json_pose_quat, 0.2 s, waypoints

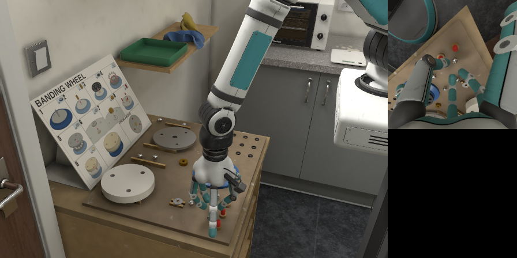R 421 288 916, 0 0 -100, 100 -1 0, 27, tips 0 -21 147, 113 -37 129, 13 17 146, -12 17 146, -112 -37 129. Base. Camera 231 990 1562, 28 -81 -51, -94 -34 2
{"arm": {"position": [0.421, 0.288, 0.916], "rotation": [0.001, -0.711, -0.703, 0.000], "gripper": 0.027, "thumb": [0.000, -0.021, 0.147], "index": [0.113, -0.037, 0.129], "middle": [0.013, 0.017, 0.146], "ring": [-0.012, 0.017, 0.146], "little": [-0.112, -0.037, 0.129]}, "base": [0.000, 0.000, 0.000]}

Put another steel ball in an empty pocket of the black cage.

{"arm": {"position": [0.421, 0.290, 0.912], "rotation": [0.001, -0.689, -0.724, 0.001], "thumb": [0.000, -0.022, 0.147], "index": [0.113, -0.036, 0.130], "ring": [-0.012, 0.018, 0.146]}}
